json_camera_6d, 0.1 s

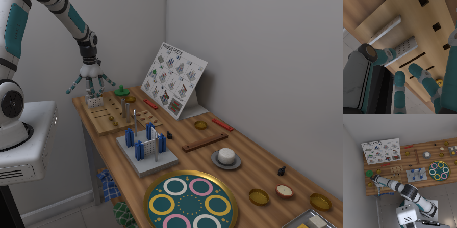R -369 -102 1181, -3 87 49, 51 44 -74, 29, tips 0 -23 147, 110 -35 132, 13 18 147, -13 18 147, -111 -36 131. Base. Camera 1416, 3 -87 -49
{"arm": {"position": [-0.369, -0.102, 1.181], "rotation": [0.862, -0.227, 0.454, 0.507, 0.437, -0.743], "gripper": 0.029, "thumb": [0.000, -0.023, 0.147], "index": [0.110, -0.035, 0.132], "middle": [0.013, 0.018, 0.147], "ring": [-0.013, 0.018, 0.147], "little": [-0.111, -0.036, 0.131]}, "base": [0.000, 0.000, 0.000]}

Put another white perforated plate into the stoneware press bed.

{"arm": {"position": [-0.369, -0.099, 1.182], "rotation": [0.862, -0.227, 0.454, 0.507, 0.437, -0.743], "gripper": 0.028, "thumb": [0.000, -0.021, 0.147], "index": [0.113, -0.036, 0.129], "middle": [0.012, 0.017, 0.147], "ring": [-0.012, 0.017, 0.147], "little": [-0.113, -0.037, 0.129]}, "base": [0.000, 0.000, 0.000]}
